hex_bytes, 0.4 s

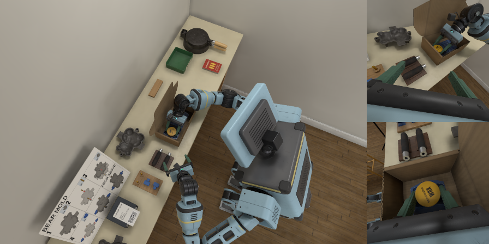R -15 1367 563, -27 78 -56, -91 -1 42, 56. L 9 1251 346, -29 58 76, 93 0 36, 110. Base. Camera 1399, 4 91 42, 100 -4 0

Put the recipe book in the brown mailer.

7FA80481180080080057B800800800800800800000800800800
